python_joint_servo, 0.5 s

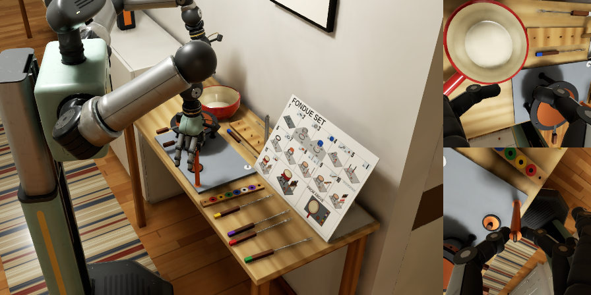R joints 125 9 -115 124 -57 17 -32, 384 -20 160, 3 -1 -100, -58 -82 -1, 10, tips 0 -16 145, 23 78 145, 0 11 145, -23 77 145. L joints 128 82 -118 107 -79 14 -139, 492 424 203, 23 -23 -95, 21 -94 28, 40, tips 0 30 129, 23 -102 129, 0 -28 131, -23 -99 132. Torso joints 722. Base. Camera 265 -1345 1135, 12 80 -59, 99 -16 -1
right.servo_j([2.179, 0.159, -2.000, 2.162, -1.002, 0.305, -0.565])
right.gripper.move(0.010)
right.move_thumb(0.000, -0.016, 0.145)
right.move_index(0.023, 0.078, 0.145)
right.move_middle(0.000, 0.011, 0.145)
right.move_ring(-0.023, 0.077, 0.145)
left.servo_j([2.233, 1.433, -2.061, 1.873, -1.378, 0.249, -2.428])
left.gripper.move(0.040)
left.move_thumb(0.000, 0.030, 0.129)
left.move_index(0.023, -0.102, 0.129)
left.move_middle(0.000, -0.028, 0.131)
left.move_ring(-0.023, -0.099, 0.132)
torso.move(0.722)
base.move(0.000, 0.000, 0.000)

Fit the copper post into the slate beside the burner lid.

right.servo_j([2.095, 0.188, -1.918, 2.159, -1.120, 0.271, 0.565])
right.gripper.move(0.000)
right.move_thumb(0.000, -0.003, 0.139)
right.move_middle(0.000, -0.004, 0.139)
right.move_ring(-0.023, 0.077, 0.146)
left.servo_j([2.234, 1.434, -2.060, 1.877, -1.378, 0.248, -2.425])
left.move_ring(-0.023, -0.104, 0.128)
